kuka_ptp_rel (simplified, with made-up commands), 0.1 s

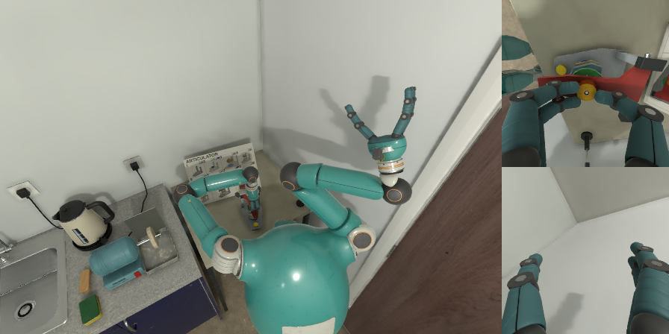R joints 159 -11 42 132 -32 -109 -12, 129 -208 1682, 63 14 77, -56 -61 56, 126, tips 0 -75 146, 12 74 147, -12 74 147. L joints 94 55 -69 118 -86 90 89, 386 102 969, 0 0 -100, 100 10 0, 18, tips 0 21 130, 12 -16 131, -12 -13 131. Torso joints 469. Base. Camera -383 168 2045, 69 -6 -72, -14 -99 -5

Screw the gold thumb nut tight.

L: PTP_REL {A1 -0.17, A2 -0.02, A3 -0.04, A4 0.07, A5 -0.25, A6 -0.05, A7 -1.57}
L: GRIP(3.5)
L: SET_thumb({thumb_x 0.0, thumb_y -1.9, thumb_z -1.4})
L: SET_index({index_x 0.0, index_y 1.8, index_z -1.3})
L: SET_middle({middle_x 0.0, middle_y 1.7, middle_z -1.4})
